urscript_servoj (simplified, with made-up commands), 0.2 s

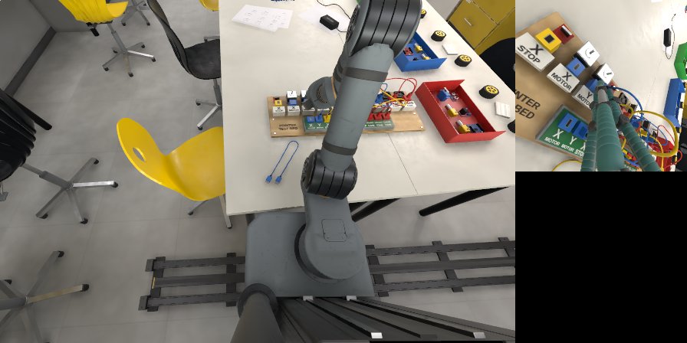R joints 0 13 26 137 -16 -30 -77, 669 -52 76, 67 2 -74, 73 11 67, 12. Torso joints 636. Base. Head 0 63. Camera 2 169 699, 45 0 -89, 0 -100 0
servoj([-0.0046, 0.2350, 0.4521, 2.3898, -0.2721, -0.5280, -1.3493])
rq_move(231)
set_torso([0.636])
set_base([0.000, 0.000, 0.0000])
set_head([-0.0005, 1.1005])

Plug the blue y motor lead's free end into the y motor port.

servoj([-0.0087, 0.2430, 0.4670, 2.3927, -0.2601, -0.5480, -1.3566])
rq_move(254)
set_base([0.000, 0.000, 0.0001])
